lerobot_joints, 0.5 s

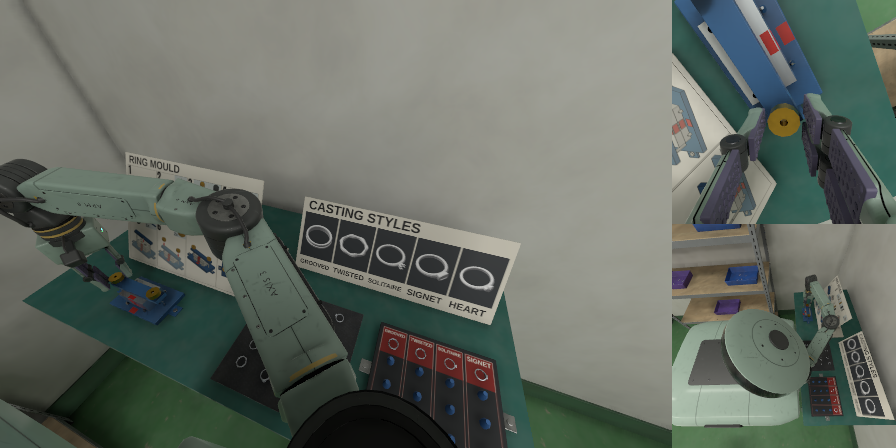R joints -47 99 -87 61 -84 97 -131, 365 632 878, 0 0 -100, -87 50 0, 33. Torso joints 597. Base. Head 20 42. Camera 235 29 1334, 70 25 -67, 34 -94 0
{"j1.pos": -46.5, "j2.pos": 99.2, "j3.pos": -86.8, "j4.pos": 61.3, "j5.pos": -83.5, "j6.pos": 97.0, "j7.pos": -131.4, "grip.pos": 27, "t1.pos": 597.4, "forward.pos": 0.0, "left.pos": 0.0, "turn_left.pos": 0.0, "pan.pos": 20.0, "tilt.pos": 41.9}

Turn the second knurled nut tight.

{"j1.pos": -46.9, "j2.pos": 99.3, "j3.pos": -87.2, "j4.pos": 60.8, "j5.pos": -83.3, "j6.pos": 97.2, "j7.pos": -71.6, "grip.pos": 0, "t1.pos": 597.8, "forward.pos": -0.1, "left.pos": 0.1, "turn_left.pos": 0.0, "pan.pos": 19.8, "tilt.pos": 41.8}
